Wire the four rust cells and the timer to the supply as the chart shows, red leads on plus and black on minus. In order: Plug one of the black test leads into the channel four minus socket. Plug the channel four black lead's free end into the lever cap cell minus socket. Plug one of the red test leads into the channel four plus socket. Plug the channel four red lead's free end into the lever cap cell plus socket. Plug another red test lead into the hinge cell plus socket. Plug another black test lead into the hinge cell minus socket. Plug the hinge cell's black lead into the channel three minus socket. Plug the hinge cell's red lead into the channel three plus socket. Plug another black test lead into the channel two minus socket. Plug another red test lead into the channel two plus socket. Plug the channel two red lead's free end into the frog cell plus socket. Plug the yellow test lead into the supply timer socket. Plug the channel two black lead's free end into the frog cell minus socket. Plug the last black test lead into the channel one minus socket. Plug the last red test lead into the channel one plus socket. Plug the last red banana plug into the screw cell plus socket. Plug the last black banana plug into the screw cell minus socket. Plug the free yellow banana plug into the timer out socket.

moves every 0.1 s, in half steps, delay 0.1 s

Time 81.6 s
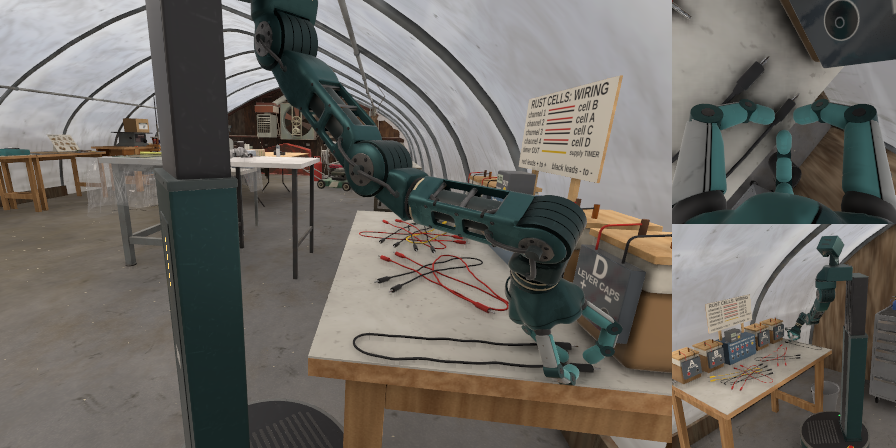C515 R592579356551585487519474405025t500479636i518510636m482510636e520512393

R500512500m500500501
hold
Rt500505501i496498500m503498501
hold
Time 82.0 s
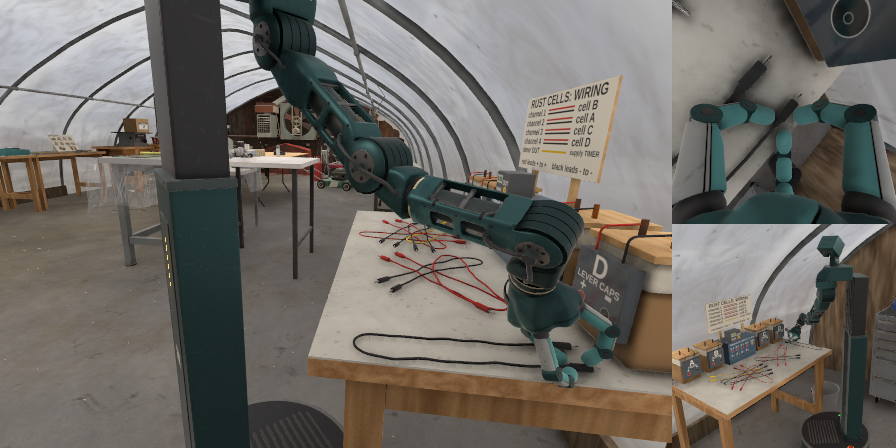C515 R592580356552585487518474405025t500479636i518510636m482510636e521511392

Ri496497500m504498501
Rt500504500i496497500m504498501
Rt500504500i496497500m504498500
Rt500504500i496497500m504498500
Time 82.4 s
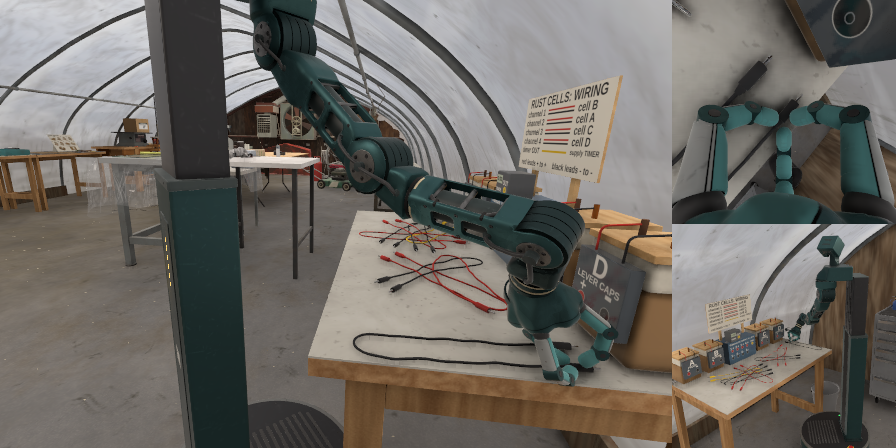C515 R592580356551585487519474405015t500484636i514508637m486508636e521511392

Rt500499500i500500499m504498500
Rm504498500
R498510501i501500500m504498500
Rm504498500
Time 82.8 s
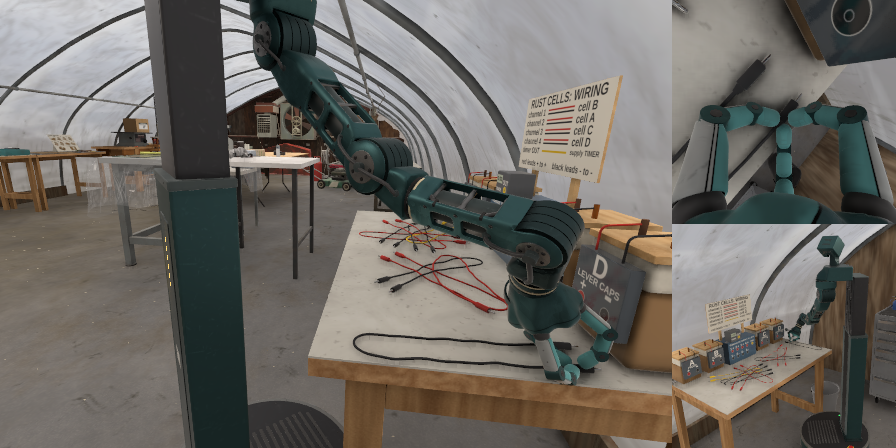C515 R592580355552585486518473405011t500485636i513507636m490506636e520511392

Rm504498500
Rm500500499
Rt500503499i496498498m503498497
Rt500506497i492495495m507496494
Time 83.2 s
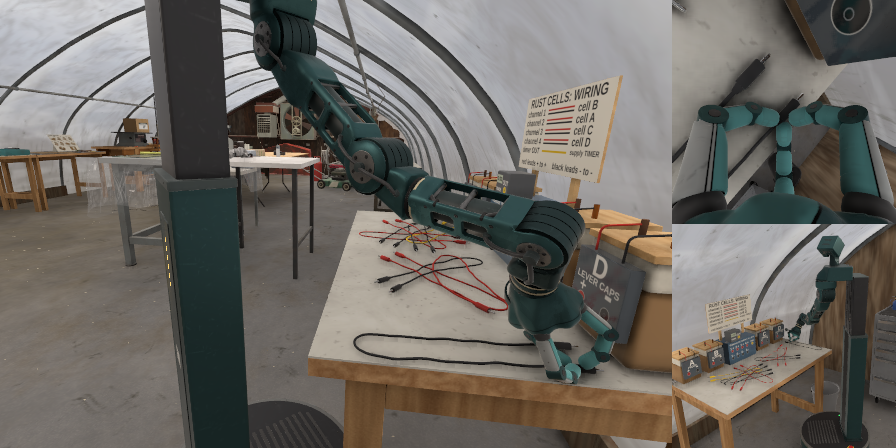C515 R592580355552585486518473405009t500485636i513508636m493504637e520511392

Rt500508496i489494493m510494492
Rt500508495i492495494
R500504503t500508495i494497496m511494491
R500492503t500507496i495497497
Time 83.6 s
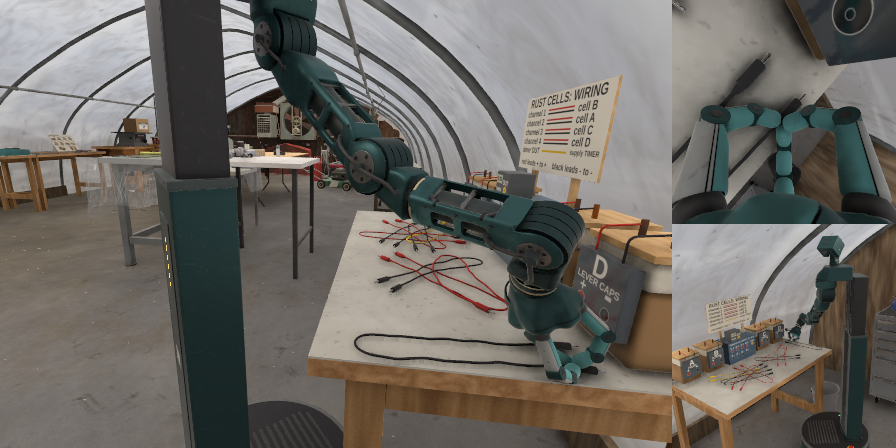C515 R592580355551585486519473405003t500487635i507504632m493504636e520511392

R500476503499500496500
R500460500497500490500t500505498i498499500m508495495
R496458501497500487500i497498499
R497460500497500487500t500505497m509495494
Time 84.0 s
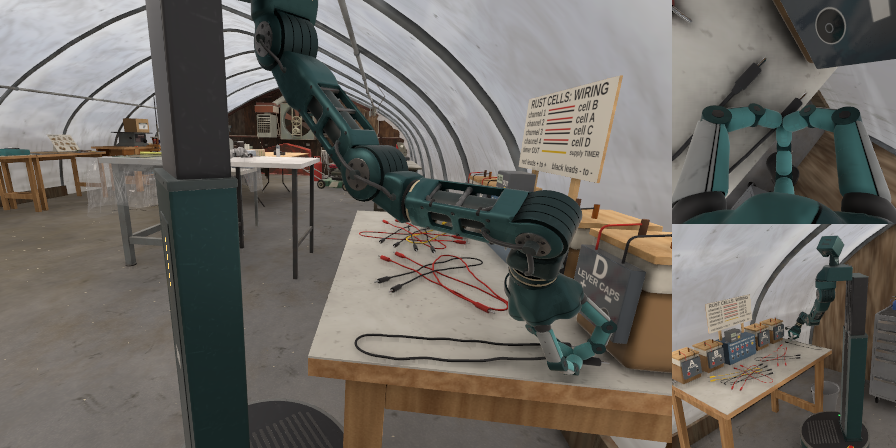C515 R592576355554583485518472406002t500488636i507504633m493504637e518515394

R500474500498500491500t500506496i496497498m510494492
R501490502i496498498m509495493
hold
R500500500
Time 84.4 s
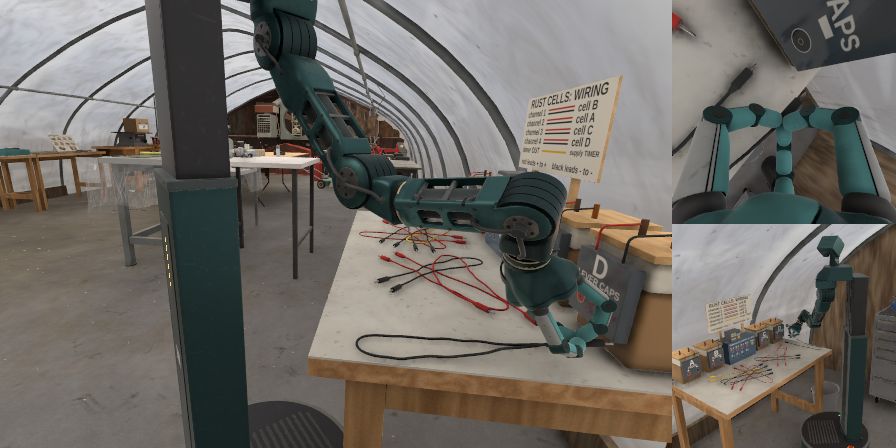C515 R592569355559579484516469406002t500488636i507504633m493504637e515518396

hold
R494492505
R484478519
R467478541497500500500
